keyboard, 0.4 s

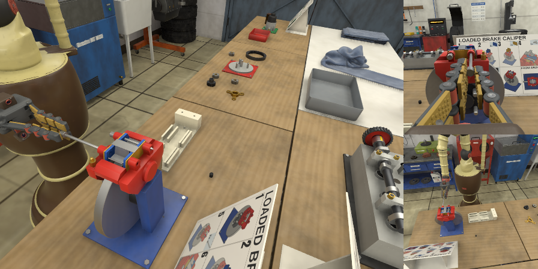R -294 341 380, 92 0 -39, -39 1 -92, 10. Base. Camera 605, 4 65 76, 100 -7 0

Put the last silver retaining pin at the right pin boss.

> d4 s1 x10
